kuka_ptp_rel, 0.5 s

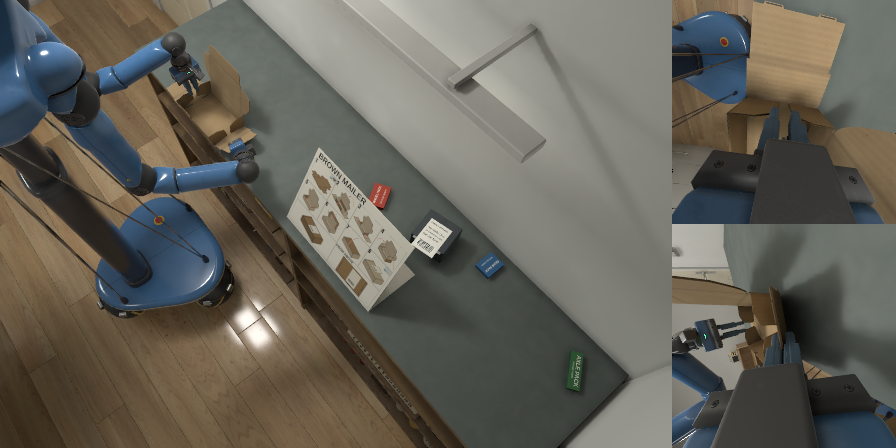R joints 26 -1 88 60 -96 -17, 445 -184 52, 26 83 -50, 2 -52 -86, 7. L joints -16 4 104 0 -107 107, 446 114 65, 2 0 -100, 100 3 2, 16. Torso joints 788. Base. Camera 80 -1269 1574, 26 37 -89, 79 -61 -2

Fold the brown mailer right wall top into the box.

R: PTP_REL {A1 0.05, A2 -0.08, A3 0.08, A4 0.01, A5 -0.03, A6 -0.05}
R: GRIP(0.0)
L: PTP_REL {A1 -0.07, A2 -0.32, A3 -0.23, A4 -0.02, A5 0.57, A6 0.06}
L: GRIP(0.0)
